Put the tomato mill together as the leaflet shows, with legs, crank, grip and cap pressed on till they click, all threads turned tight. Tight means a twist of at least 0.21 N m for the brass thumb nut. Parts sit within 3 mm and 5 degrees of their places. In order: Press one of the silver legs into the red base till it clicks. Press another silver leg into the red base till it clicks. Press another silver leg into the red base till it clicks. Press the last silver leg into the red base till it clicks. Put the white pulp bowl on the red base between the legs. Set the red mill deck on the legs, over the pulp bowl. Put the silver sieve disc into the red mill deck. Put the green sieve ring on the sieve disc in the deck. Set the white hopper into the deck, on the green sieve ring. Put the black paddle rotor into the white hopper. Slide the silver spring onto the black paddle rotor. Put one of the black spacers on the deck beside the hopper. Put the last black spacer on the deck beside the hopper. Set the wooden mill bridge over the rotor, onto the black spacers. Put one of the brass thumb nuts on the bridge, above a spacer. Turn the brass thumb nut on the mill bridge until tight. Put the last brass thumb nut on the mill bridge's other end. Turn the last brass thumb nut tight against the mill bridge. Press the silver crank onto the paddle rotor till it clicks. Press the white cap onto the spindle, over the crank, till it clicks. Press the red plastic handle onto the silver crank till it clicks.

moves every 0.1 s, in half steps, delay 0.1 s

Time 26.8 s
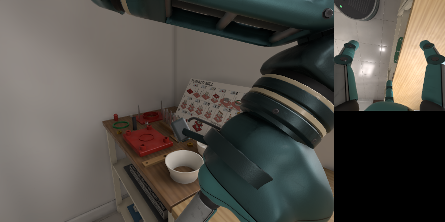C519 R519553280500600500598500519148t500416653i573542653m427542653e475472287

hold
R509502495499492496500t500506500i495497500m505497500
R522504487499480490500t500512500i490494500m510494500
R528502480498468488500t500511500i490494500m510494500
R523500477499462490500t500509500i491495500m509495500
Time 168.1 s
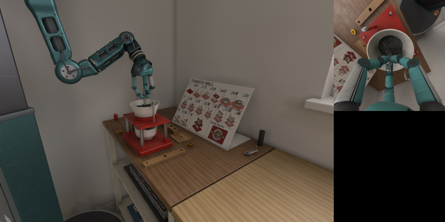C519 R475547441503600501417502555005t500489651i510506652m492505651e405517421

R500518500
R500512500i461477459m538479461
hold
hold
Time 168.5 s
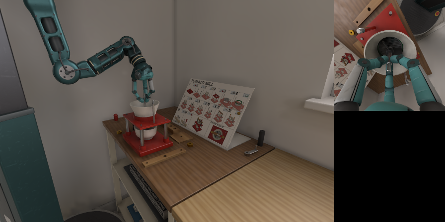C519 R475551441503600501416502555005t500489651i510506652m492505651e404517420

hold
R500506500
R500512500t500525483i468481472m531483473
R500510500t500509495i487493493m512493493
Rt500499500i500500501m499500500
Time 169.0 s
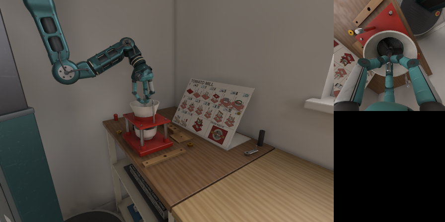C519 R475553441503600501416502555005t500489651i510506652m492505651e404517420

Rt500499500i501500500
Rt500499500i501501500m499501500
Rt500499499i501501499m499501499
Rt500495500i505503500m494503500
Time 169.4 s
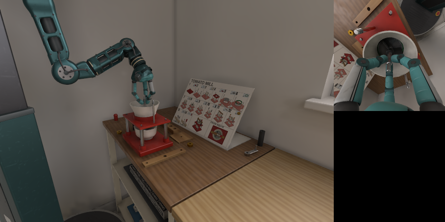C519 R475553441504600501416502555010t500486652i512507652m489506652e403517420

Rt500486500i512507499m487507500
Ri511506500
Rt500493501i507504501m493504501
Ri502501501
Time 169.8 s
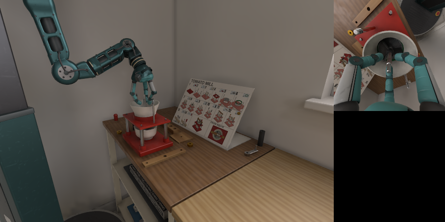C519 R475553441503600501416502555036t500473652i522513652m478513652e403517420

hold
hold
hold
hold
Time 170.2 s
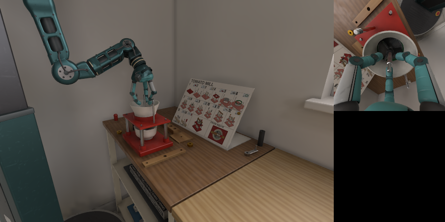C519 R475553441503600501416502555036t500473653i523513653m477513653e403517420

hold
R500498500
R500488500
R500474500
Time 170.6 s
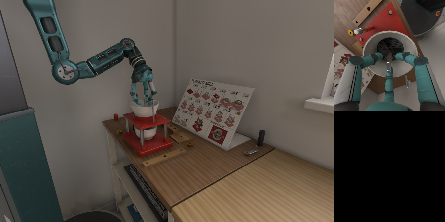C519 R475552441504600501416502555036t500473653i523513653m477513653e404517420

R500454500
R501440506500498502500
R500448528498492502500
R500464555495484505500
